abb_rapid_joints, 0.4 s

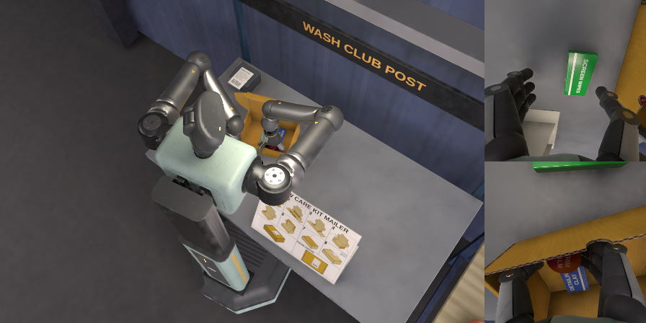R joints 81 12 -115 100 -64 -13 91, 413 -28 34, -1 0 -100, 8 100 0, 47, tips 0 -36 145, 23 22 146, 0 28 147, -23 28 146. L joints 86 11 -124 131 -56 -28 16, 252 22 73, -1 -15 -99, 100 -9 0, 100, tips 0 60 145, 23 -58 147, 0 -57 147, -23 -57 147. Torso joints 820. Base. Camera -398 -545 1864, 34 30 -89, 48 -87 -11
T_ROB_R: MoveAbsJ [81.2,12.5,-115.4,100.0,-64.2,-12.8,90.8], vmax, fine, tool0;
T_ROB_R: g_MoveTo 46.7;
T_ROB_R: Set_thumb [0.0,-36.3,145.2];
T_ROB_R: Set_index [23.0,22.1,145.8];
T_ROB_R: Set_middle [0.0,28.1,146.7];
T_ROB_R: Set_ring [-23.0,28.3,146.1];
T_ROB_L: MoveAbsJ [86.2,10.8,-123.6,130.8,-55.9,-27.9,16.4], vmax, fine, tool0;
T_ROB_L: g_MoveTo 99.6;
T_ROB_L: Set_thumb [0.0,59.9,145.0];
T_ROB_L: Set_index [23.0,-57.9,146.9];
T_ROB_L: Set_middle [0.0,-57.5,146.7];
T_ROB_L: Set_ring [-23.0,-57.4,146.8];
Set_torso [819.8];
Set_base [0.0,0.0,0.0];

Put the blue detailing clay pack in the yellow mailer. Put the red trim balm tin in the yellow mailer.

T_ROB_R: MoveAbsJ [80.1,12.0,-115.9,98.4,-63.6,-13.1,89.9], vmax, fine, tool0;
T_ROB_R: g_MoveTo 31.7;
T_ROB_R: Set_thumb [0.0,-27.5,143.8];
T_ROB_R: Set_index [23.0,22.5,146.0];
T_ROB_R: Set_middle [0.0,22.9,145.6];
T_ROB_R: Set_ring [-23.0,21.2,145.0];
T_ROB_L: MoveAbsJ [86.1,10.8,-123.6,130.8,-55.8,-27.9,16.3], vmax, fine, tool0;
T_ROB_L: g_MoveTo 100.1;
T_ROB_L: Set_thumb [0.0,60.1,145.3];
T_ROB_L: Set_index [23.0,-58.2,146.8];
T_ROB_L: Set_middle [0.0,-58.0,147.0];
T_ROB_L: Set_ring [-23.0,-57.8,146.7];
Set_base [-0.2,0.2,0.0];
